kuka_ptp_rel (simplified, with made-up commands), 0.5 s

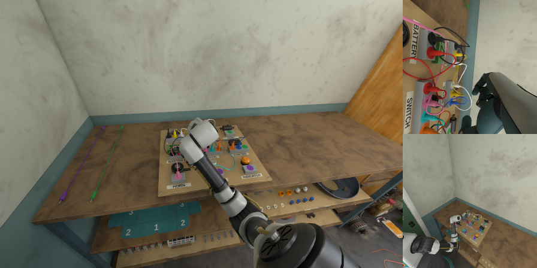R joints 21 27 118 -7 -86 -25, 499 -446 139, 15 -73 -67, 98 17 4, 26, tips 16 18 106, 16 76 107, 6 43 75, -10 40 66, -21 39 60. Torso joints 309. Base. Head -41 34. Camera 90 -62 561, 59 -54 -60, -65 -76 4

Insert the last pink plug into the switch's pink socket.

PTP_REL {A1 -6.60, A2 0.73, A3 -4.90, A4 -1.37, A5 10.28, A6 4.46}
GRIP(13.1)
SET_thumb({thumb_x 1.7, thumb_y 9.9, thumb_z -1.1})
SET_index({index_x 2.1, index_y -11.2, index_z -1.0})
SET_ring({ring_x 0.1, ring_y 0.8, ring_z 0.0})
SET_little({little_x -0.2, little_y 1.0, little_z -0.1})
